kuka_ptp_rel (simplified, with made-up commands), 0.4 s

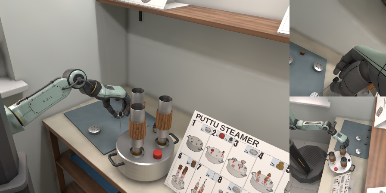R joints 67 -7 114 -18 -59 23, 236 -475 163, 1 -24 -97, 5 -97 24, 21, tips 20 36 149, 27 76 149, 5 77 150, -16 76 145. Torso joints 827. Base. Camera -641 -213 752, 80 -35 -49, -38 -92 3

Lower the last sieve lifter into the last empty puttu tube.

PTP_REL {A1 0.12, A2 -0.10, A3 -0.64, A4 0.17, A5 0.80, A6 -0.13}
GRIP(20.3)
SET_thumb({thumb_x 0.0, thumb_y 2.5, thumb_z 0.0})
SET_index({index_x 0.0, index_y -1.2, index_z 0.5})
SET_middle({middle_x 0.0, middle_y -1.5, middle_z 0.0})
SET_ring({ring_x 0.0, ring_y -1.2, ring_z 0.0})
